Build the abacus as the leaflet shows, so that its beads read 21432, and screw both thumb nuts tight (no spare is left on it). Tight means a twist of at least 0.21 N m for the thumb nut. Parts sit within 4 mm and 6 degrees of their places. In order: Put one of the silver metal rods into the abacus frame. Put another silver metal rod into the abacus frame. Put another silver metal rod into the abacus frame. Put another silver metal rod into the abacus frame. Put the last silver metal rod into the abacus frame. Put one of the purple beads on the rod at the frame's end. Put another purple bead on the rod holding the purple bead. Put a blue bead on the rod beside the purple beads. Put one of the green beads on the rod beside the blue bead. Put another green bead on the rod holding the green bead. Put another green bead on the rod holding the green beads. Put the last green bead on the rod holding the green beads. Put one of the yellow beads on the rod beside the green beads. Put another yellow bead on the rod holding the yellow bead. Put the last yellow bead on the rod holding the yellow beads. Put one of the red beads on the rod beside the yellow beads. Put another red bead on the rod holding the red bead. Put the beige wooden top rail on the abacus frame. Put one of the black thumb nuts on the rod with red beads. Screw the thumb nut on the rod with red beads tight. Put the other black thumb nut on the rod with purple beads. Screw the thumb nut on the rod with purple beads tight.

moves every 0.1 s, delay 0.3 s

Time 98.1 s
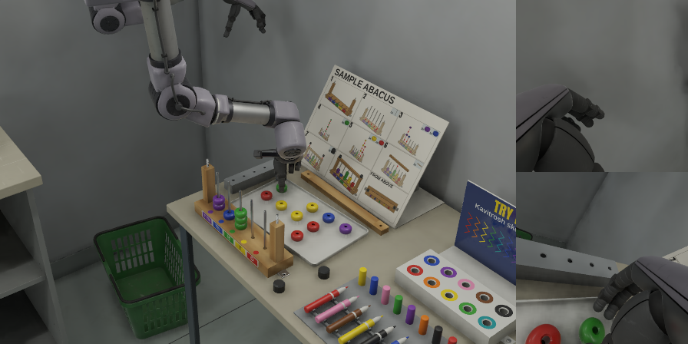C533 R515756629500600500498500600034t515522624i523571625m505571625r489540566l473538559e452667588 L489692743500600500406500465096t515512623i526395624m505394625r484394622l460398603e393663705

R500500500t500506498i500499499m500498498r500500499l500500499
Rt501510497i500497499m500496498r500500497l500500497
R500498500t501510497i500495499m500495498
R499488498m500494498r500500497l500500498
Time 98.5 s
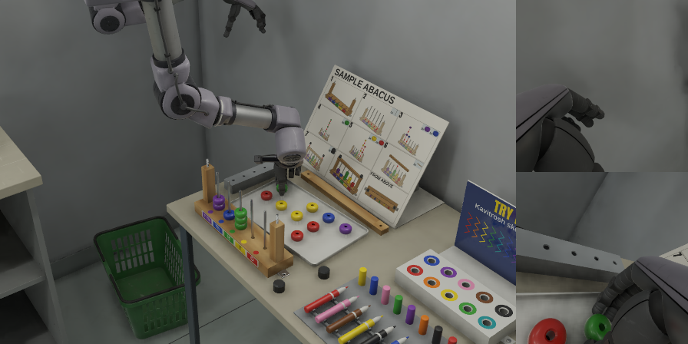C533 R515759629500600500498500600027t515525625i522567625m505567626r489540566l473538559e454667588 L489692743500600500406500465096t515512623i526395624m505394625r484394622l460398603e393663705

R496477494i500495499r500500497l500500498
R489471481500503500500l500500498
R484471468500505500500r500500497l500500498
R479471459500507500500
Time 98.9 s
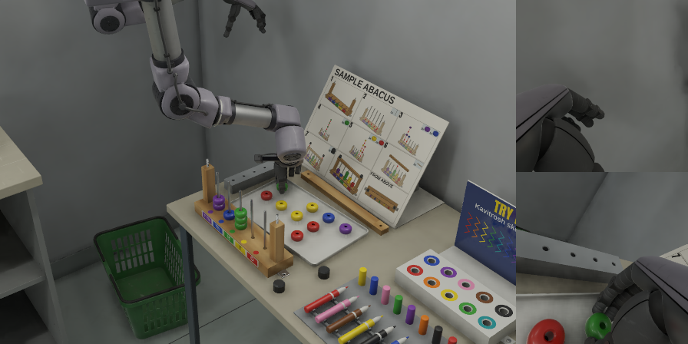C533 R515757629500600500498500600025t515527624i522567625m505568625r489540563l473538556e453667588 L489692743500600500406500465096t515512623i526395624m505394625r484394622l460398603e393663705

R479472457500507500500r500501497l500501498
R478472457500507501500
R479473458500506501500
R479472457500506500500r500501499l500501498
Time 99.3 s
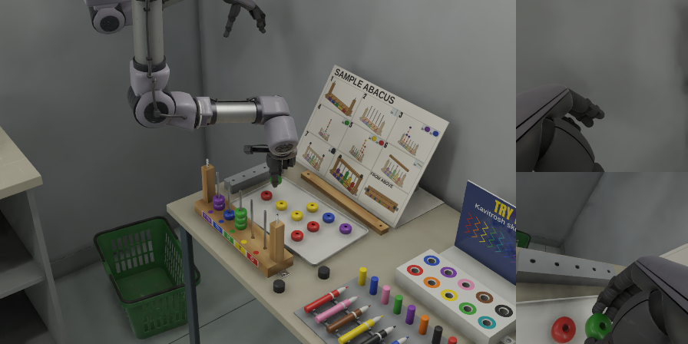C533 R510745618501600500504500600025t515527624i522567625m505567625r489540559l473538554e439667577 L489692743500600500406500465096t515512623i526395624m505394625r484394622l460398603e393663705

R479472457500507500500
R479472458500507500500
R480473460500506500500r500501499l500501499
R483478468500505501500
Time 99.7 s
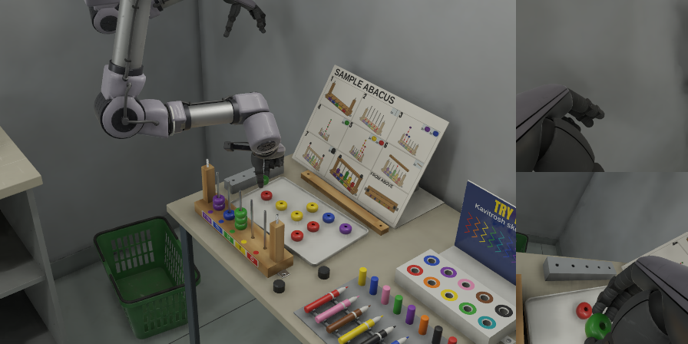C533 R500732598501600500515500599025t515527624i522566625m505567625r488542557l472539552e423660551 L489692743500600500406500465096t515512623i526395624m505394625r484394622l460398603e393663705

R488485477501504501500
R494492488
hold
hold
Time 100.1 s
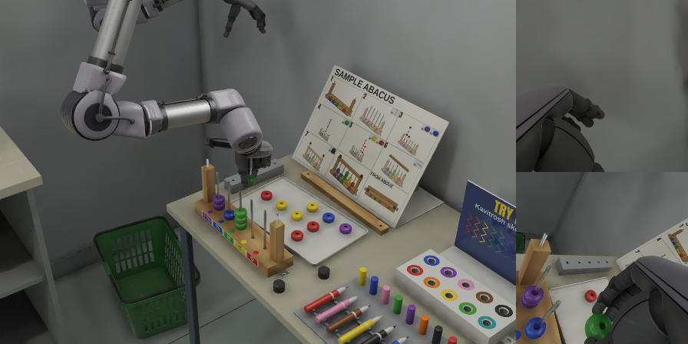C533 R493722585500600499523501597025t515527624i522566625m505567625r488543556l472540550e419649532 L489692742500600500406500465096t515512623i526395624m505394625r484394622l460398603e393663705

hold
R495503498
R491506496
R491508496
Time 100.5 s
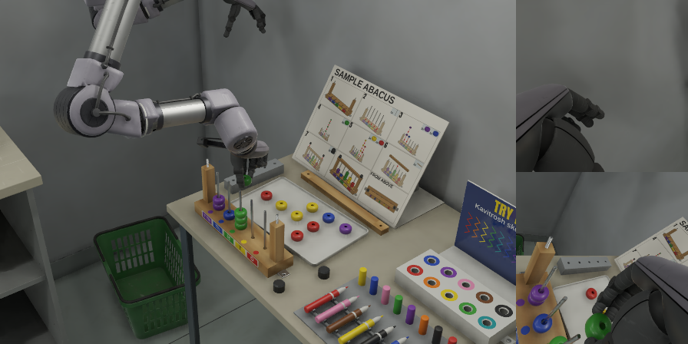C533 R491720582500600500524500597025t515527624i522566625m505567625r488543556l472540550e419644526 L489692743500600500406500465096t515512623i526395624m505394625r484394622l460398603e393663705

R496509498
R499510499
R500512500
R500516500
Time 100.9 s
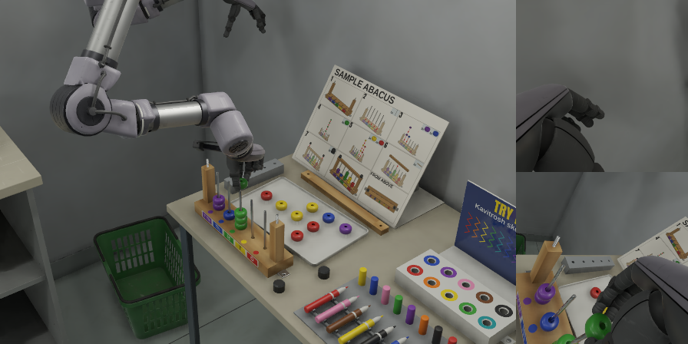C533 R488722580500600500524500597025t515527624i522566625m505567625r488543556l472540550e417643526 L489692743500600500406500465096t515512623i526395624m505394625r484394622l460398603e393663705

R500518501
R500512501
hold
hold
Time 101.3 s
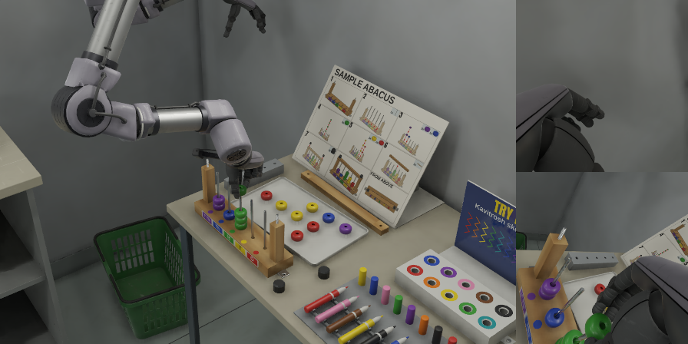C533 R488728580500600500524500597025t515527624i522566625m505567625r488543556l472540550e417646529 L489692743500600500406500465096t515512623i526395624m505394625r484394622l460398603e393663705

hold
R500507500t500507499i500496499m500496499
R500514500t500502500i500499500m500499500
R500517500t500499500i500501500m500501500
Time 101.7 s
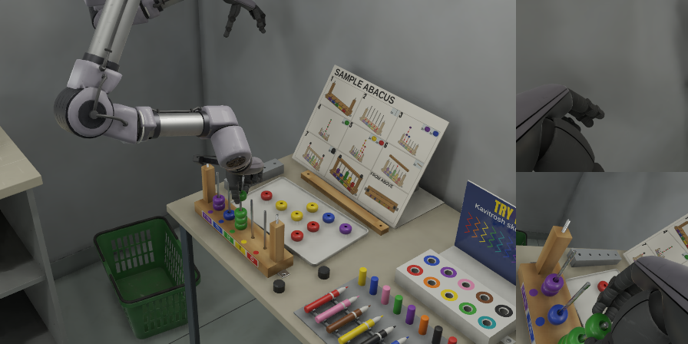C533 R488731580500600500524500597025t515527624i522566625m505567625r488543556l472540550e417647531 L489692743500600500406500465096t515512623i526395624m505394625r484394622l460398603e393663705

R500516500
R500512499i500501500m500501500
Rt500499500i500501500m500501500
R500491500t500497500i500503500m500503500
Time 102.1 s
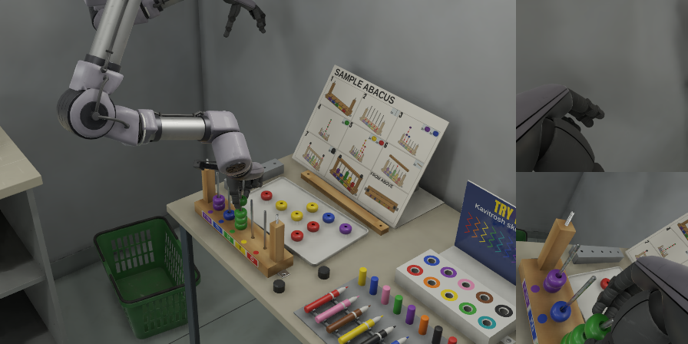C533 R488736580500600500524500597028t515525624i522567625m505568625r488543556l472540550e418650535 L489692743500600500406500465096t515512623i526395624m505394625r484394622l460398603e393663705

R501476501t500493500i501507500m500506500r500499503l500499503
R503463503t500494500r500498506l501498505
R508459509500501500500r500497507l501497506
R519475521500503500500r500499506l500499505
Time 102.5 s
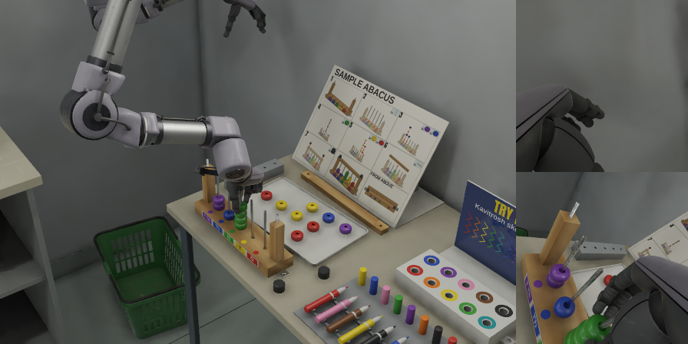C533 R488736581500600500524500597032t515523624i523570625m505571625r488543556l472540550e417649533 L489692743500600500406500465096t515512623i526395624m505394625r484394622l460398603e393663705

R528497531500504500500i500501500r500500504l500500504
R531519534500505500500
R527532529500505500500
R525540527500505500500r500500501
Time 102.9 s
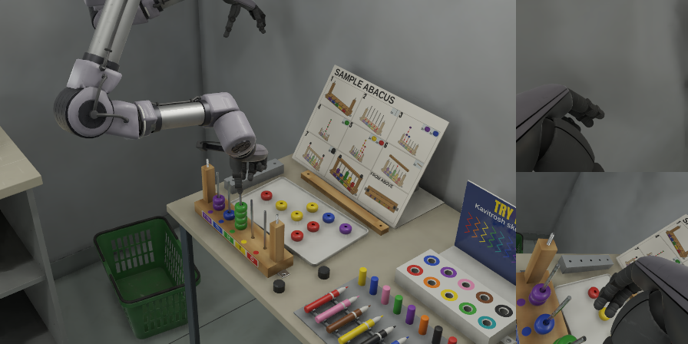C533 R494724586500600500527500596042t515519624i523575625m505575625r489540564l473538557e419652538 L489692742500600500406500465096t515512623i526395624m505394625r484394622l460398603e393663705

R524540527500505500500
R523539526499505499500
R522537525499505499500
R518530520500504499500
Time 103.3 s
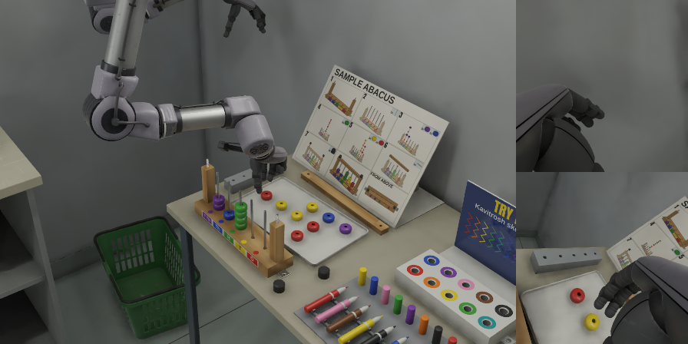C533 R504735597500600500533500594042t515518624i523576625m505575625r489540565l473538559e425661554 L489692743500600500406500465096t515512623i526395624m505394625r484394622l460398603e394663705

R513521514500503500500
R506511506
R502504503
hold
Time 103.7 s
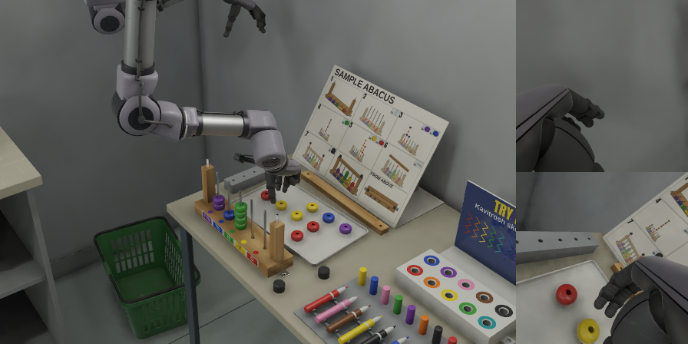C533 R514751608500600500539500592042t515518624i523576625m505575625r489540566l473538559e437667571 L489692743500600500406500465096t515512623i526395624m505394625r484394622l460398603e394663705

hold
R500508499t500501500i500499500m500499500
R500515498t500504500i500495500m500495500
R501515499t500508500i499492500
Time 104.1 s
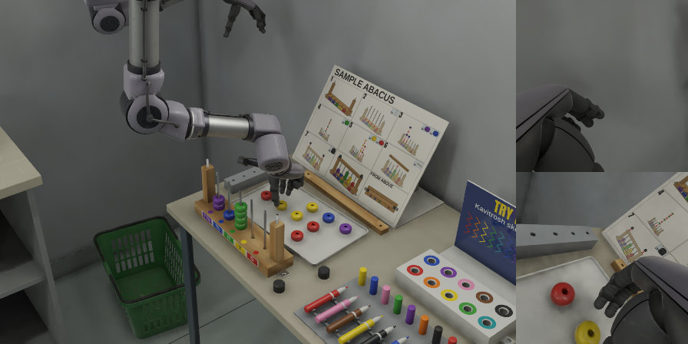C533 R514753609500600500540500592042t515518624i523576625m505575625r489540566l473538559e438667572 L489692743500600500406500465096t515512623i526395624m505394625r484394622l460398603e393663705

R500510500t500504500i500495500m500495500
R500505500t500503500i500495500m500495500
R500502500t500502500m500495500
Rt500503500m500497500
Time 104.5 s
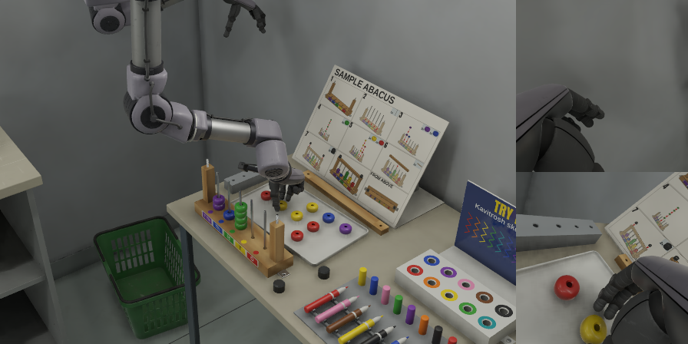C533 R515758609500600500540500592034t515522624i523571625m505571625r489540566l473538559e440667572 L489692743500600500406500465096t515512623i526395624m505394625r484394622l460398603e393663705

Rt500502500i500499500m500500499
Rt501506499i500497499m500498499r500500498l500500499
Rt501511498i500495499m500496499r500500497l500500497
Rm500496499r500500497
R499501501t501511498i499494499m500494499r500500497l500500498
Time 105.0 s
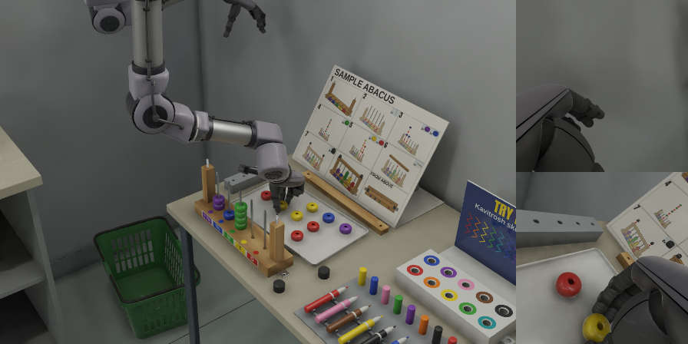C533 R515759609500600500540500592028t515524624i522567626m505567625r489540566l473538559e441667572 L489692743500600500406500465096t515512623i526395624m505394625r484394622l460398603e393663705

Ri499493498m500494498r500500497l500500498
Rr500500497l500500498
Rt501511497r500500497l500500498
hold
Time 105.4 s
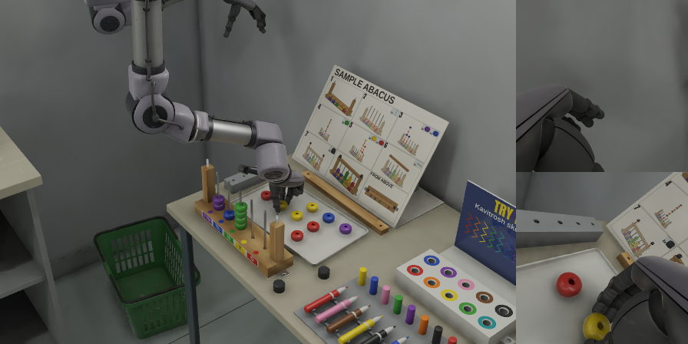C533 R515759609500600500540500592026t515526624i522567625m505566625r489540562l473538556e441667572 L489692743500600500406500465096t515512623i526395624m505394625r484394622l460398603e393663705

R499493499r500501497l500501498
R499480499
R498467494
R495458486r500501499l500501498
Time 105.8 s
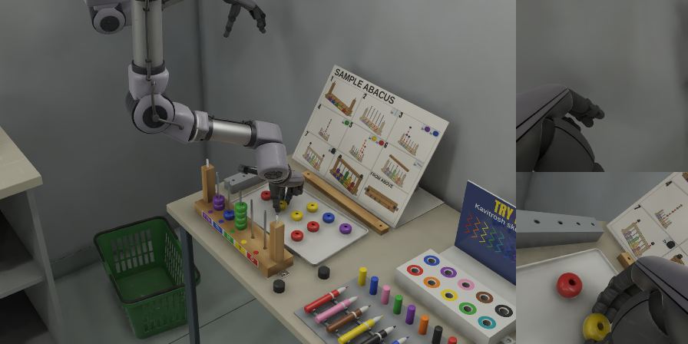C533 R514759609500600500540500592026t515525624i522566625m505566625r489540558l473538554e441667573 L489692743500600500406500465096t515512623i526395624m505394625r484394622l460398603e393663705

R489457474
R485463464500499500500
R482468457
R481470453500498500500
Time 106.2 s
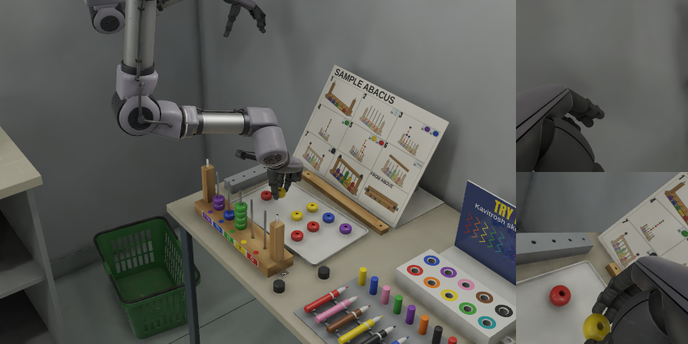C533 R513744605500600500540500592026t515525624i522566625m505566625r488542556l472539551e434666568 L489692743500600500406500465096t515512623i526395624m505394625r484394622l460398603e393663705

R481471454
R481471454501498500500
R483475461
R487480469
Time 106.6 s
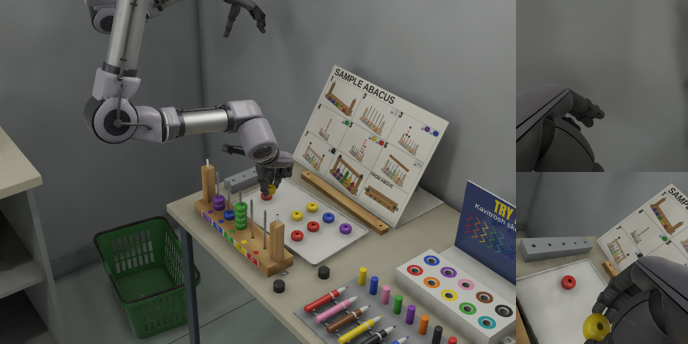C533 R504729585501600499538501592026t515525624i522566625m505566625r488542556l472540551e425655538 L489692743500600500406500465096t515512623i526395624m505394625r484394622l460398603e393663705

R492487481500499500500
R496495492
R499499498
hold
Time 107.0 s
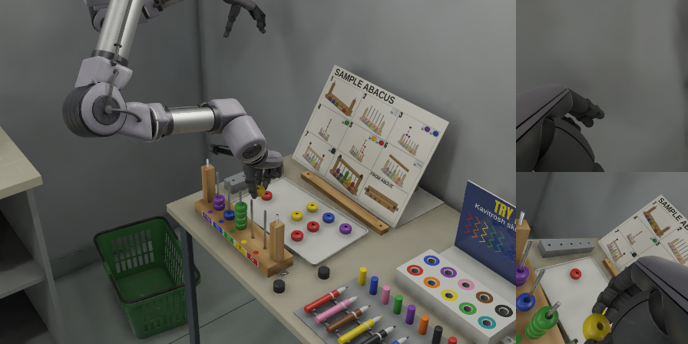C533 R499721572501600500537500593026t515525624i522566625m505566625r488542556l472540551e426640519 L489692743500600500406500465096t515512623i526395624m505394625r484394622l460398603e393663705

hold
R500500500
R499500500
R495502499
